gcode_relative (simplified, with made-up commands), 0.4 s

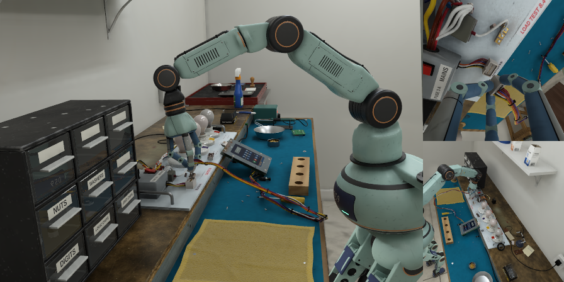R 559 52 1012, -19 12 -97, -93 30 22, 18, tips 0 -8 141, 20 9 147, -21 5 146. Base. Camera 624 1166 1385, -11 -96 -27, -99 13 -4

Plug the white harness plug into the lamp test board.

G91 G1 X4.2 Y-4.9 Z0.4 A1.9 B3.2 C0.3 S35.5
